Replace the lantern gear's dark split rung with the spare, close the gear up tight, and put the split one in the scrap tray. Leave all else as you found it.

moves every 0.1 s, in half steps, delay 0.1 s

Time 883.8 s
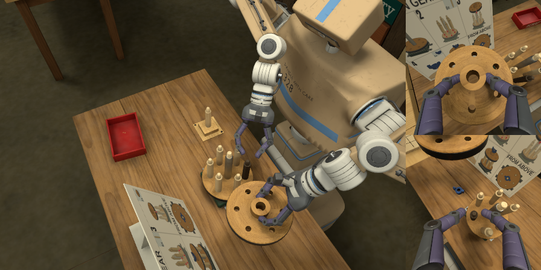C554 R530709391483577438403500526029t500477646i500523646e524631481 L532695341439579500499500600041t500529645i500471646e626649327

R498496505 L501494506
hold
hold
hold
R501508502500502500500
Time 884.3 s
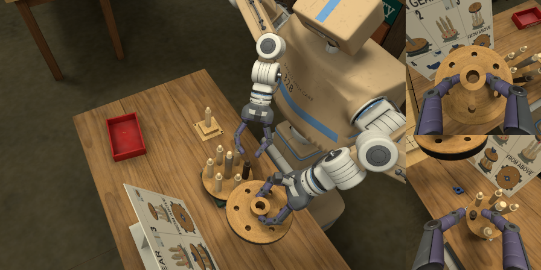C554 R530709391483577438403500526029t500477646i500523646e524631481 L532695341439579500499500600041t500529645i500471646e626649327

R498520501
R497534499e498516481
R497542499
R500536500
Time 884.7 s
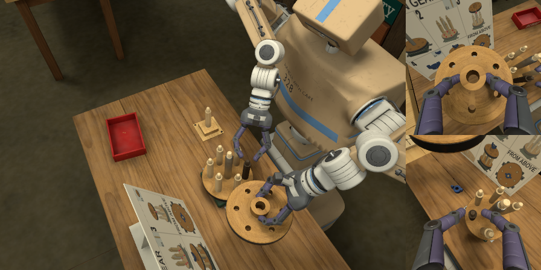C554 R529715390483577438404500527029t500477646i500523646e524632479 L532695341439579500499499600041t500529645i500471646e626649327

R501526502
R502514504
hold
hold
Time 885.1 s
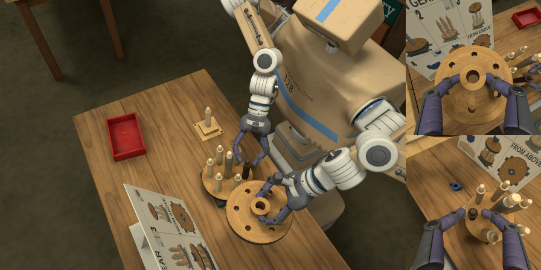C554 R529720390483577438404500527029t500477646i500523646e523635476 L532695341439579500499500600041t500529645i500471646e626649327

Rt500505500i500495500
hold
Rt500506500
Rt500506500i500495500
Rt500505500i500495500
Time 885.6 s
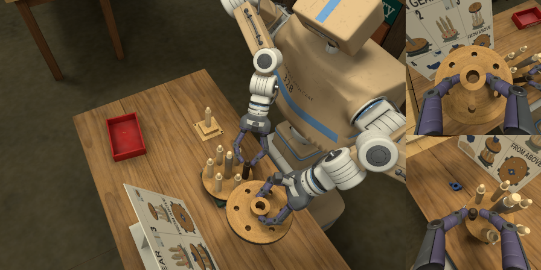C554 R529720390483577438404500527019t500483646i500518646e523635476 L532695341439579500499500600041t500529645i500471646e626649327

Rt500506500i500495500
Rt500506500i500495500
Rt500503499i500496499
Rt500508496i500486494 Li500540482
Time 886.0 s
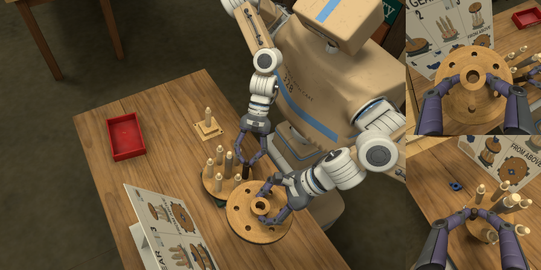C554 R529720390483577438404500527011t500488647i500515647e523635476 L532695341439579500499500600041t500529645i500471646e626649327

Rt500513493i500477489
R501498502t500515492i500476488
Rt500516492i500476488
hold
